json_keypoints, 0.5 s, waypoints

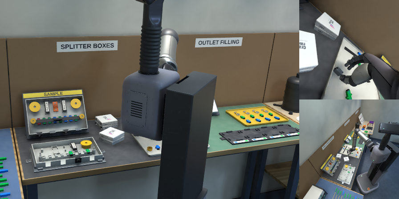R 289 -426 50, 0 0 -100, 45 -89 0, 25, tips 12 21 104, 20 58 105, 5 58 105, -8 34 55. Base. Camera -486 1126 857, 40 -85 -36, -89 -44 6
{"arm": {"points": [289.3, -425.8, 169.5, 279.2, -405.9, 49.5, 299.5, -445.7, 49.5], "thumb": [12.5, 20.7, 104.3], "index": [20.1, 57.8, 105.1], "middle": [5.5, 58.1, 105.1], "ring": [-8.4, 33.6, 55.4]}, "base": [0.0, 0.0, 0.000]}

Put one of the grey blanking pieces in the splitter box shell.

{"arm": {"points": [294.9, -423.3, 162.1, 284.9, -403.8, 42.0, 305.1, -443.5, 42.2], "thumb": [12.4, 21.0, 104.3], "index": [20.2, 58.4, 105.1], "middle": [5.5, 58.6, 105.8], "ring": [-8.4, 33.6, 55.5]}, "base": [-0.1, -0.2, 0.000]}
